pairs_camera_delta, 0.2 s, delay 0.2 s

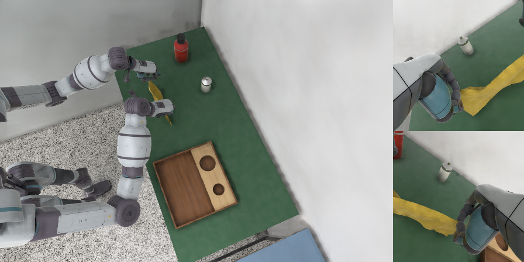R -166 -86 1341, -4 35 94, 92 -35 17, 0, tips 25 50 132, 28 69 134, 8 56 79. L -254 -280 1408, -4 34 94, -92 36 -17, 0, tips 24 -52 132, 27 -70 135, 9 -56 78. Base. Camera 1387, 4 -34 -94

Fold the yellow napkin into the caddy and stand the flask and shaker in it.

R: position x=+12 y=+64 z=-61 rotation rx=-0.4 ry=-0.3 rz=+0.5 thumb thumb_x=+1 thumb_y=+8 thumb_z=-4 index index_x=+1 index_y=-8 index_z=-4 middle middle_x=+0 middle_y=+0 middle_z=+0 | L: position x=+14 y=+64 z=-61 rotation rx=-0.4 ry=-0.3 rz=+0.6 thumb thumb_x=+2 thumb_y=-8 thumb_z=-4 index index_x=+2 index_y=+9 index_z=-4 middle middle_x=+0 middle_y=+0 middle_z=+0 | base forward=+0 left=+0 turn_left=+0.0
